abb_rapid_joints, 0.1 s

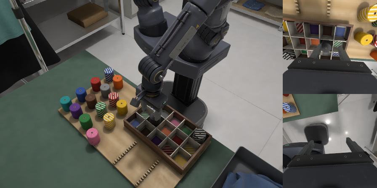R joints -10 -13 -13 121 -24 73 5, 281 -301 261, 0 0 -100, 0 -100 0, 110. L joints -2 32 -10 102 -21 46 12, 462 264 104, 0 0 -100, 8 -100 0, 57. Torso joints 501. Base. Camera 806 611 780, -43 -49 -76, -75 66 -1
T_ROB_R: MoveAbsJ [-10.1,-13.3,-12.6,120.9,-24.1,72.9,5.1], vmax, fine, tool0;
T_ROB_R: g_MoveTo 110.0;
T_ROB_L: MoveAbsJ [-2.0,31.7,-10.1,102.3,-20.6,45.6,12.5], vmax, fine, tool0;
T_ROB_L: g_MoveTo 56.7;
Set_torso [501.4];
Set_base [0.0,0.0,0.0];

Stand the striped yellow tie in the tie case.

T_ROB_L: MoveAbsJ [-5.6,36.9,-8.9,94.3,-19.4,50.1,15.8], vmax, fine, tool0;
